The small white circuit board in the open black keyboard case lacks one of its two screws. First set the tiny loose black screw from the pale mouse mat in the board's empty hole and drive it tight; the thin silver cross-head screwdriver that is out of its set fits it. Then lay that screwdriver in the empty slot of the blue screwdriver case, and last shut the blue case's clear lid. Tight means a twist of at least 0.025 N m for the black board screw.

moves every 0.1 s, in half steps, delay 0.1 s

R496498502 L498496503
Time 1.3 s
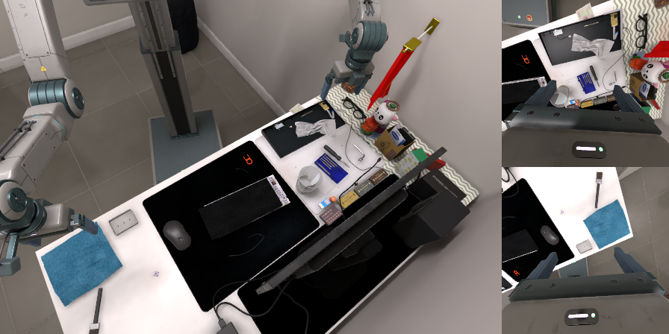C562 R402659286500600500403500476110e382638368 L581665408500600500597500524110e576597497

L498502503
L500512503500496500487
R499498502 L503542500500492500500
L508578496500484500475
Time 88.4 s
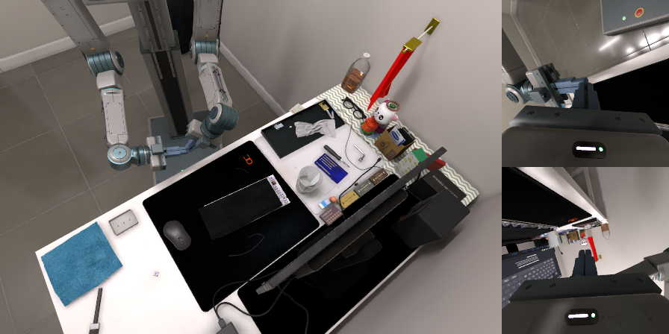C562 R453708375590528533471484594001e379674442 L454705375440580494580560496019e463674464

hold
hold
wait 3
R500498503479494492500 L502496504
R500498503456486483500 L503494507
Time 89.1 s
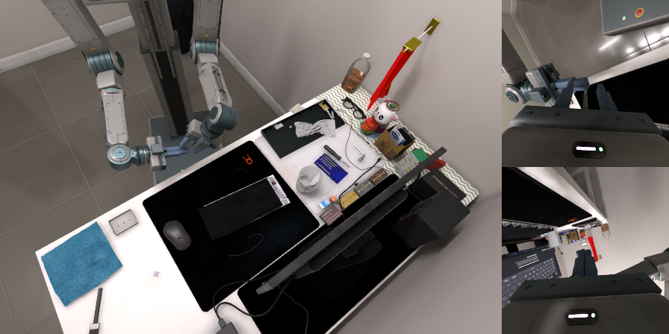C562 R453708375590528533471485594001e379674442 L454706375440580494580560496045e463674464

R500498503430478474500 L504494515
R499498502414474468500 L504494522
R499498502402472465500 L502496531
R499498502398470464500 L502498536
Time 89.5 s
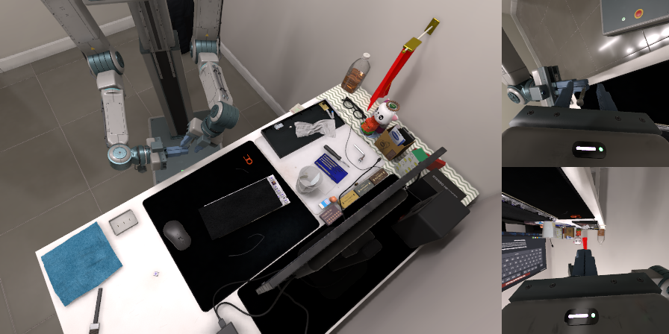C562 R453708375590527533461525588001e379674443 L455705377440580494580560496045e464674467

R499496502396468463500 L498502538
R499496502396468463500 L496504537
R499498502396468463500 L492508529
R499498502398468464500 L489512522
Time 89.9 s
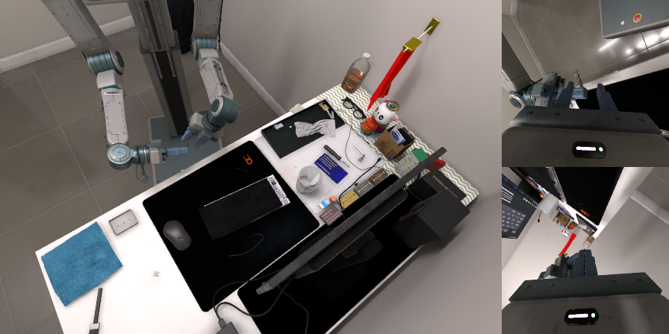C562 R453708375591528532459576551001e379674443 L455705383440580494580560496045e463674473

R499498502408472467500 L487516515
R500498500422476471500 L486518512
R502498501450484481500 L489514509
R500498503473492490500 L491508506
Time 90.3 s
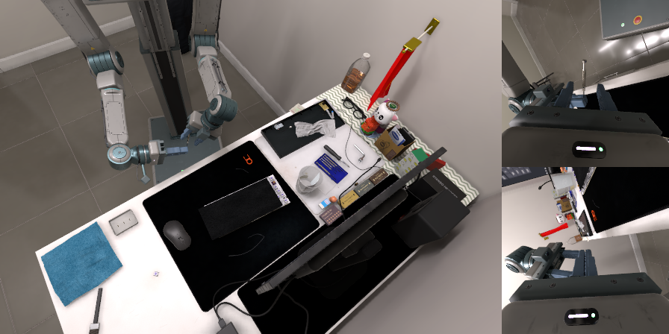C562 R453708375591527532471596501001e379674442 L453708385440580494580560496045e461674475

hold
R499498502 L498500503
hold
hold
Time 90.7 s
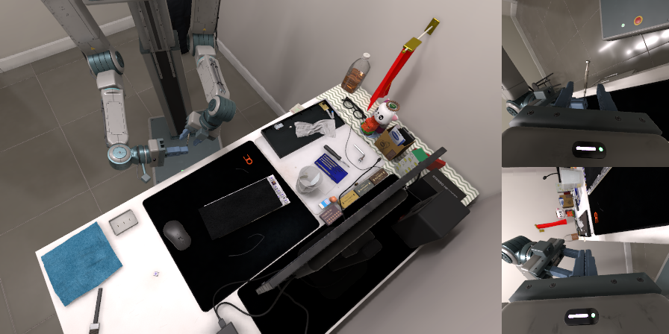C562 R453708375591527532473596493001e379674443 L452709386440580494580560496045e460674475

hold
L499498502500500500494
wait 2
L499498502500500500494
L499498502500500500494
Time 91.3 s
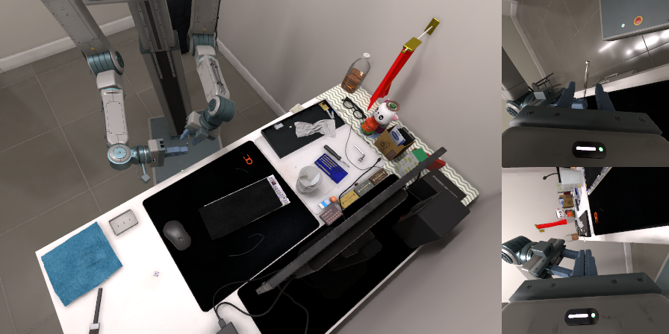C562 R453708375591527532473596494001e379674443 L452709386440580494580560496035e460674475

L499498502500500500494
L500498503500500500494
L502498501500500500494
L502498501500500500494
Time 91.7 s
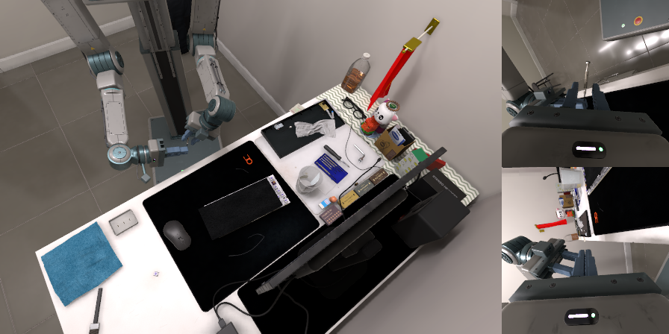C562 R453708375591527532473596494001e379674443 L452709386440580495580560496023e460674475

L499496502500500500494
L499496502500500500494
L499498502498500499494
L499498502498500499495
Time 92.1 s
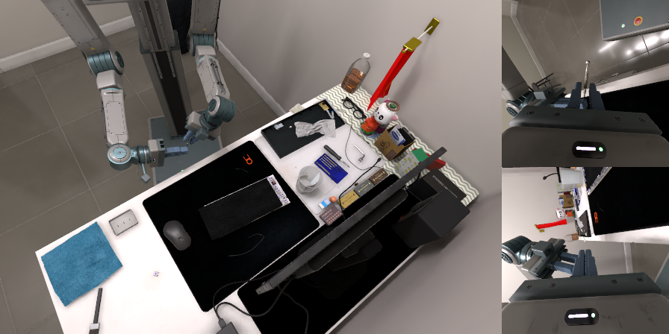C562 R453708375591527532473596494001e379674443 L452709386440580495580560496011e460674475

L499498502500500500497
L499498502500500500497
hold
L499498502500500500497
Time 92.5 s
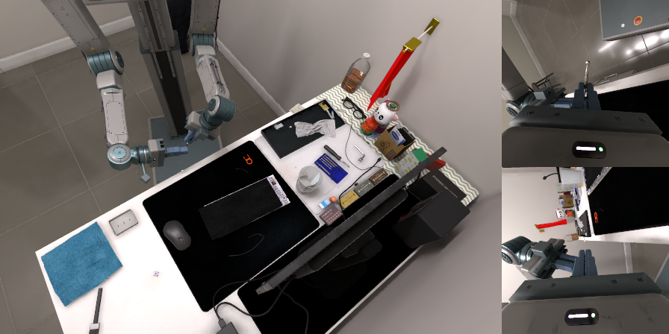C562 R453708375591527532473596494001e379674443 L452709386440580494580560496005e460674475

hold
hold
L500498503500500500504
hold
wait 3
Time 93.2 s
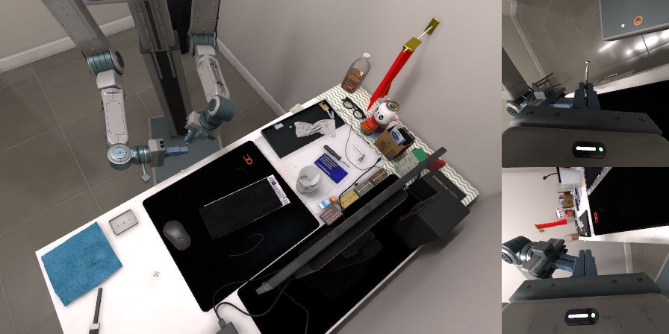C562 R453708375591527532473596494001e379674443 L452709386440580494580560496004e460674475

hold
R499496502500500500519
hold
hold
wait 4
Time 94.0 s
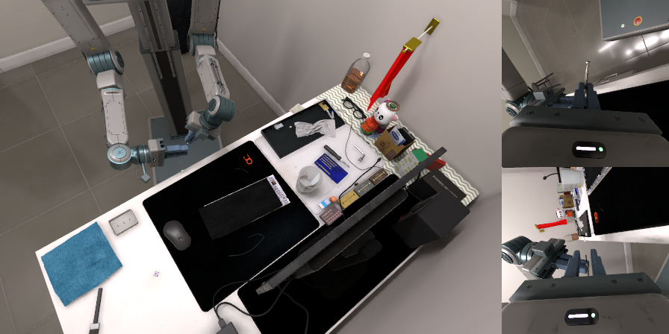C562 R453708375591527532473596494020e379674443 L452709386440580495580560496004e460674475

hold
R497498500
R491496499
R479492495 L504494501
R468488490 L512492501
R468488490 L530484499
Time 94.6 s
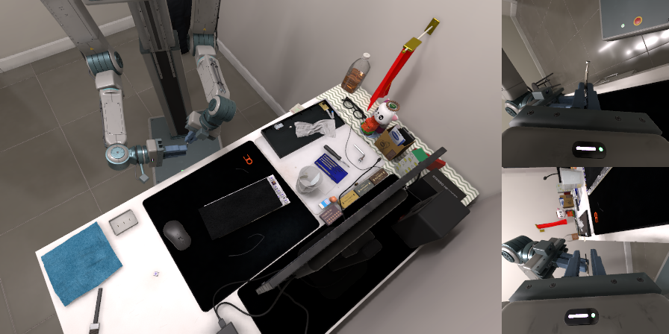C562 R451707374591527532473596494020e377675442 L453709386440580494580560496004e461674475

R476490493 L551478497500498497500
L580476495502494494500
L604480496504488491500
L623484497505482486500
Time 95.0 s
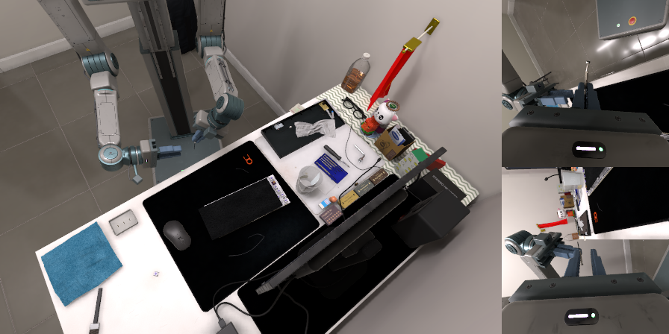C562 R448706373591527532473596494020e375675441 L463706385442581494582558499004e473675475

L634488495506478482500
L638490496507476480500
L639492494507476480500
L641492495507474480500
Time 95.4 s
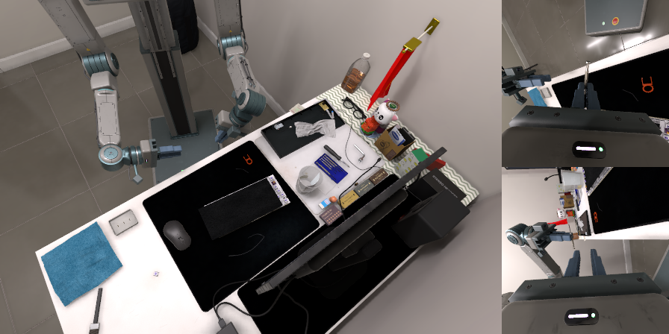C562 R448706373591527532473596494020e375675441 L486705384452587490586549512004e494675476

L641492495507474480500
L641492495507476480500
L641490495505476479500
L641490495505476479500
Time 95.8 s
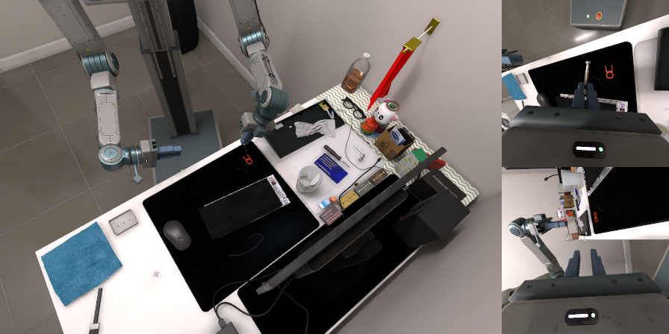C562 R448706373591528532473596494020e375675441 L509704383463592488589539525004e513670477

L640490497506474477500
L640490497508474479500
L640488497508476479500
L642490498507476480500
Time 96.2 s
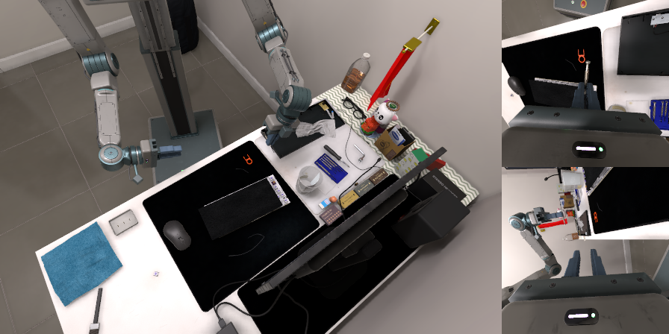C562 R448706373591528532473596494020e375675441 L532703382476596487588527539004e528663477

L642490498507476480500
L643488496506474477500
L642488498508474479500
L640488497508474479500
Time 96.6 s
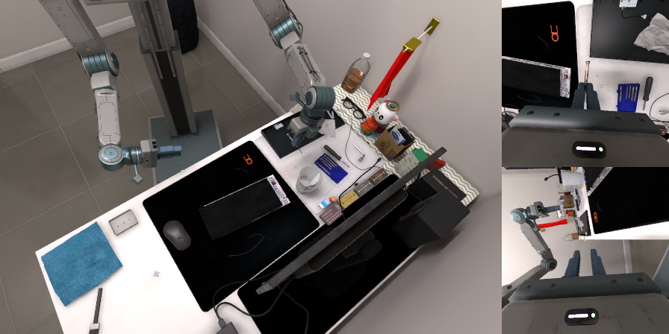C562 R448706373591528532473596494020e375675441 L556701381489599489584516552004e539656475

L639488498508476479500
L636488499505476479500
L626488499505478479500
L599490499504482483500
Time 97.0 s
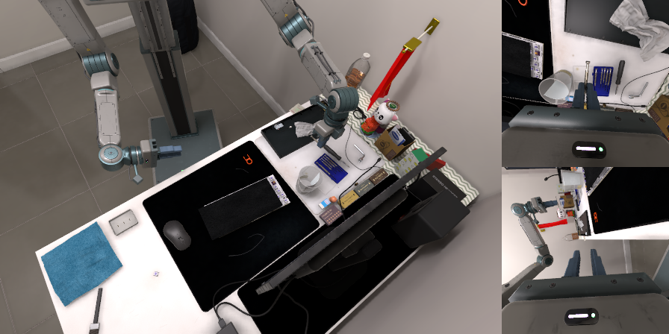C562 R448706373591528532473596494020e374675441 L578700380501600492577505564004e546650470

L566492500
L533494502502494494500
hold
hold
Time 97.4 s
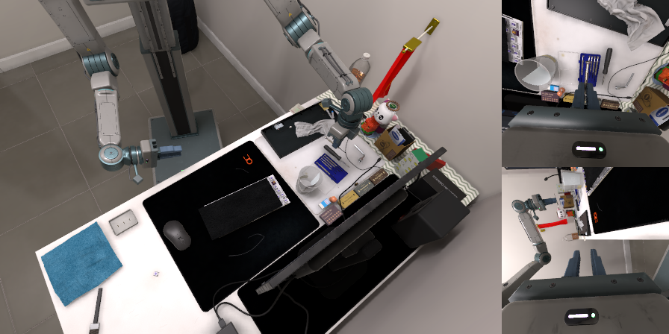C562 R448706373591528532473596494020e374675441 L587700380506600494574500568004e548648467

hold
L497496500
hold
hold
R497498500
L494494501
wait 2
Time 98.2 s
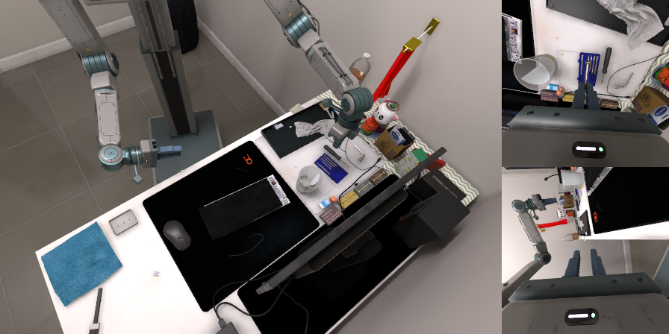C562 R448706373591528532473596494020e374675441 L587700380506600494574500568004e548649467

R497498500
L497496500
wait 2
L497498500
R496496502e500508500 L497504500e498508496
Re502516501 L497514500e500516497
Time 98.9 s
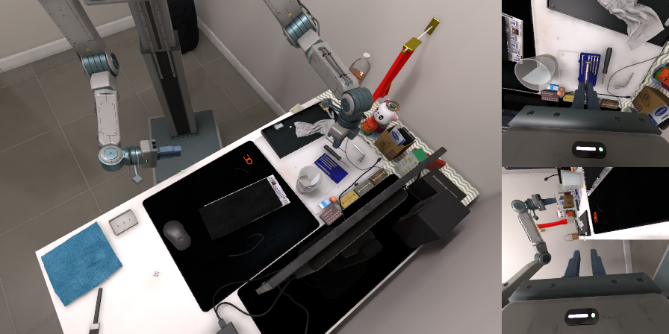C562 R448707373591528532473596494020e374675441 L586700380506600494574500568004e548649467

Re502528504 L499522502e500528497
R499496502e505536503 L499530502e500536497
Re505542503 L499538502e500542497
Re507548505 L499544502e500548497
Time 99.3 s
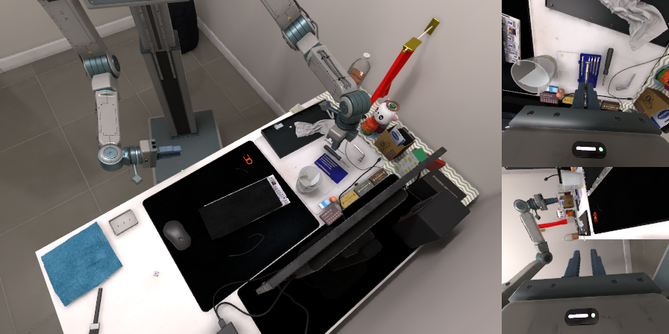C562 R448706373591528532473596494020e375680442 L586704380506600494574500568004e548654467

Re505550503 L496546502e500552497
Re506552502 L496548502e500552497
Re506550502 L496546502e500550497
R497498500e506546499 L499542502e500546497
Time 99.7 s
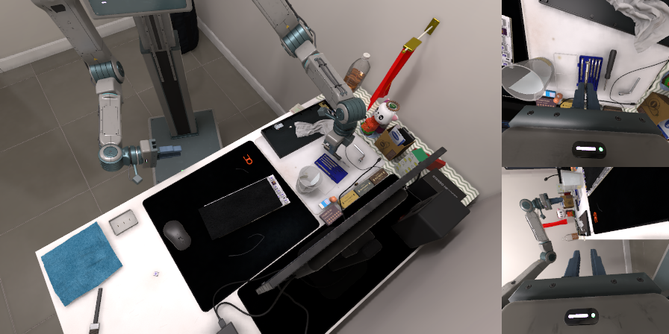C562 R448706373590528532473596494020e375688443 L586712380506600494574500568004e548662467

Re506540499 L499536502e500540497
Re504532498 L499528502e500532497
R499498502 L497518500e500522497
hold
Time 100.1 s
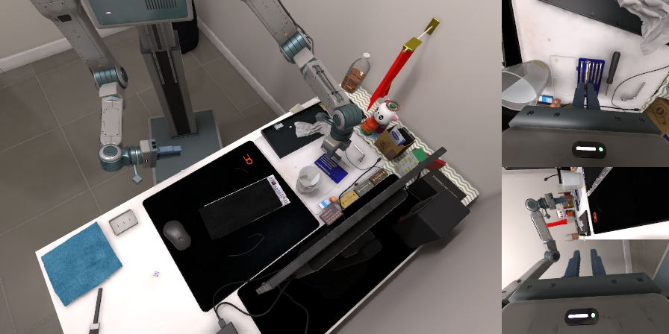C562 R448706373591528532473596494020e376694443 L586719380506600494574500568004e548668467

hold
hold
L499498502
L500502500
L502510497
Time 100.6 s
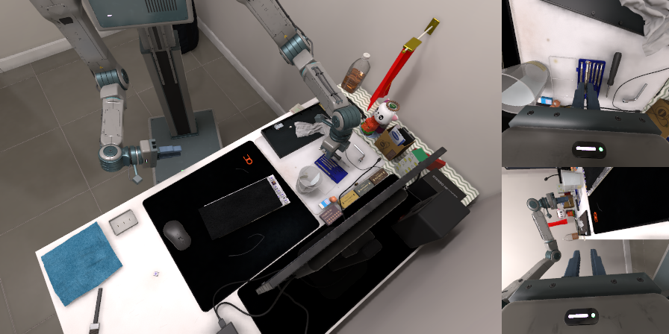C562 R448706373591528532473596494020e376695443 L586720380506600494574500568004e548669467

L506526492
L512542487
L516554482
L516560482
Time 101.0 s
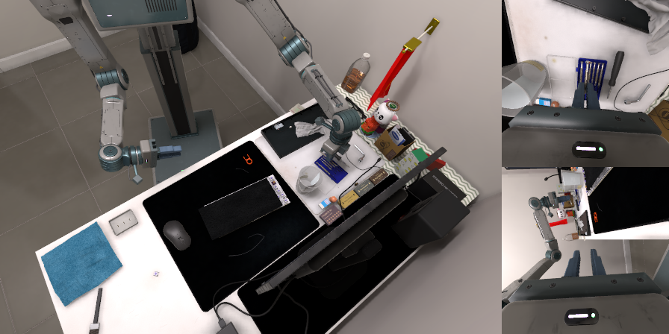C562 R448706373591528532473596494020e376695443 L588724378506600494574500568004e546670463

L510554485
L506544492
L502534497
L500522500
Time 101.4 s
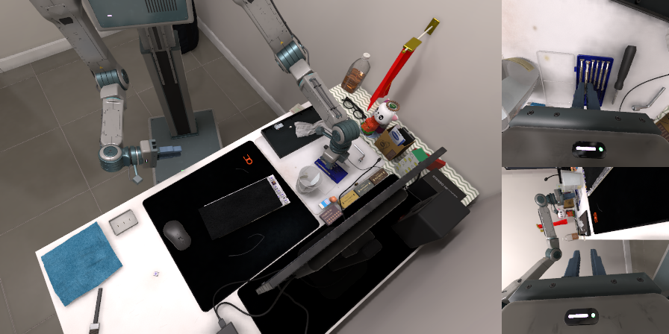C562 R448707373591528532473596494020e376695443 L590734376506600494574500568004e543672458

L499512502
L497506500
hold
hold
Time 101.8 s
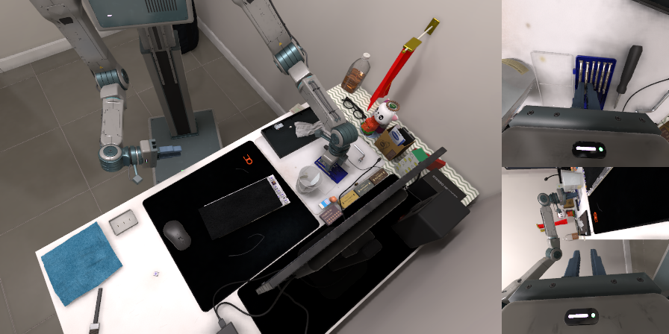C562 R448706373591528532473596494020e376695443 L590736376506600494574500568004e542672458

hold
L499496502500500500510
L499496502500500500508
hold
hold
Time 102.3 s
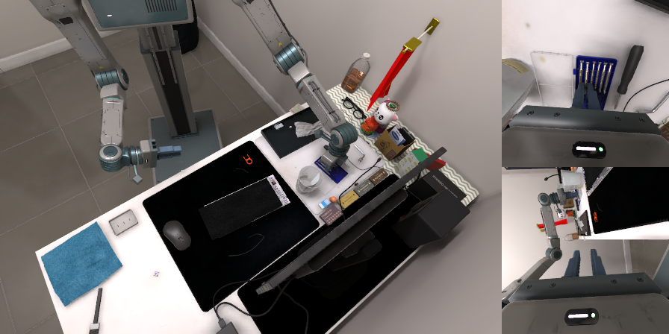C562 R448706373591528532473596494020e376695443 L590737376506600494574500568012e542672458

hold
hold
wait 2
L498494503
L496490502
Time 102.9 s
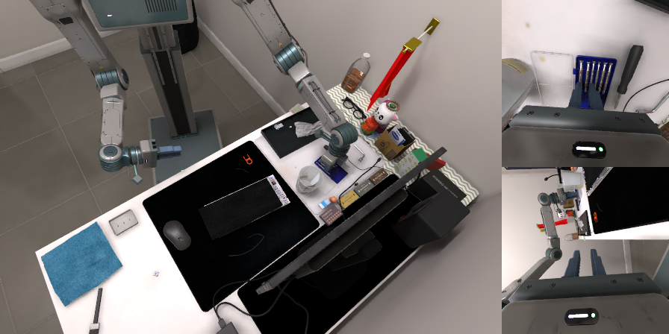C562 R448706373591528532473596494020e376695443 L590736376506600494574500568012e542672458

L496482502500496500500
L494476501500490500500
L489476502500478500500
L486482502499468502500
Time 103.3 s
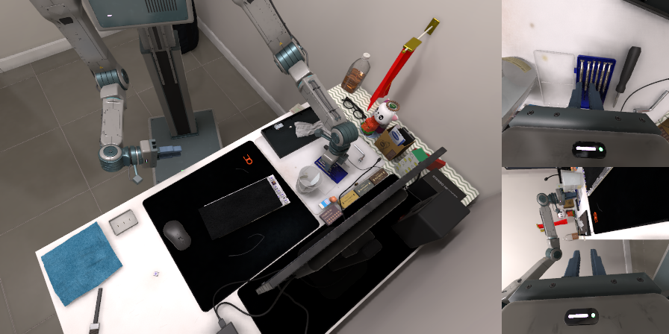C562 R448706373591528532473596494020e376695443 L589734376506600494570500571012e543672459

L480486503499460502500
L480490503499454502500
L478492504500452503500
L478494504500450503500
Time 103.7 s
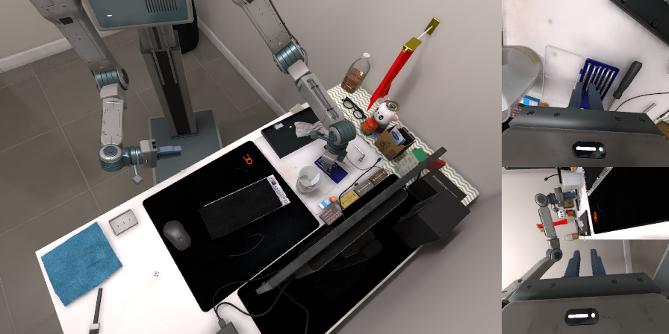C562 R448706373591528532473596494020e376695443 L587732376506600495551501586012e542672460

L478494504500450503500
L478494504500452500500
L478492504500452500500
L478492504500452503503
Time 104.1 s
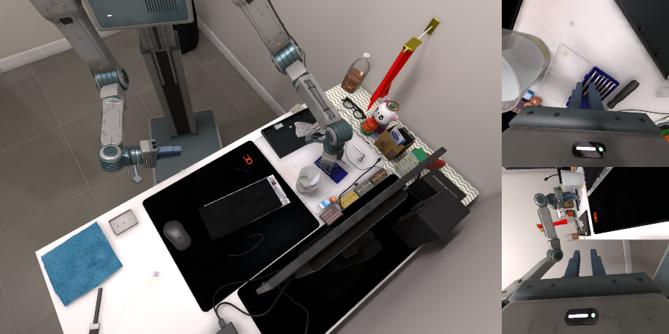C562 R448707373591528532473596494020e376695443 L583732377507600497526501597012e541674460

L478492504500452503500
L478492504499452502500
L478494504499450502500
L478494504499450502500
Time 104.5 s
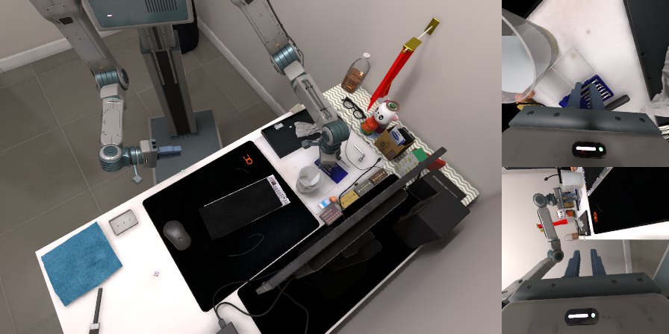C562 R448707373591528532473596494020e376695443 L580731377506600499498501600015e540675460

L478492504500450503500
L478492504500452503500
L478492504502452501500
L478494504500452500500
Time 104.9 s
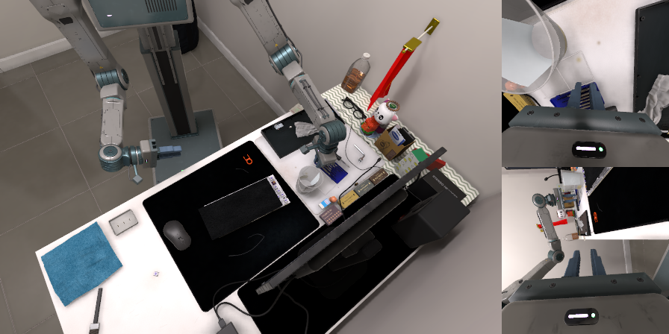C562 R448707373591528532473596494020e376695443 L577731377505600501471501596015e538675460

L478494504500452500500
L478494504499452502500
L478494504500452503500
L480494503500456503500
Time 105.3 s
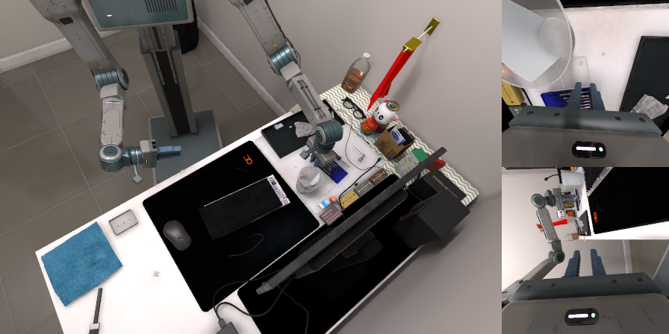C562 R448706373591528532473596494020e376695443 L573730378504600502446501584015e537676461

L483494503499466502500
L489494502500476500500
hold
hold
